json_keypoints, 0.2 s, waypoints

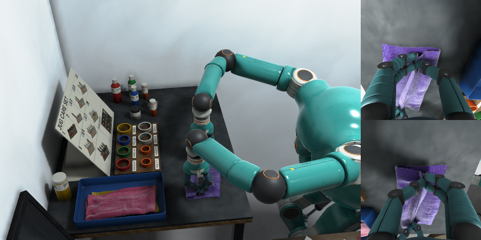R 526 -95 39, 0 1 -100, -100 -2 0, 0, tips 0 2 143, 12 16 145, -12 15 146. L 572 97 30, 0 -1 -100, 100 2 0, 0, tips 0 -2 143, 12 -16 146, -12 -17 145. Base. Camera 692 1071 1110, -6 -79 -61, -100 9 -3
{"right": {"points": [526.4, -96.0, 159.0, 536.4, -94.7, 39.0, 516.4, -95.2, 39.0], "thumb": [0.0, 1.5, 142.8], "index": [11.5, 16.2, 145.3], "middle": [-11.5, 15.2, 145.6]}, "left": {"points": [571.5, 98.0, 149.7, 581.8, 97.1, 29.7, 561.8, 96.7, 29.7], "thumb": [0.0, -2.3, 142.9], "index": [11.5, -16.5, 146.2], "middle": [-11.5, -16.7, 145.3]}, "base": [0.0, 0.0, 0.000]}

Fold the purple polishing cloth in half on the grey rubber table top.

{"right": {"points": [519.3, -96.6, 147.4, 528.9, -95.4, 27.4, 508.9, -95.9, 27.5], "thumb": [0.0, 9.4, 138.5], "index": [11.5, 8.9, 142.7], "middle": [-11.5, 8.3, 142.8]}, "left": {"points": [565.1, 98.8, 144.6, 575.2, 98.1, 24.6, 555.2, 97.6, 24.6], "thumb": [0.0, -10.3, 138.1], "index": [11.5, -6.4, 142.4], "middle": [-11.5, -11.0, 143.4]}, "base": [0.2, 0.0, 0.000]}
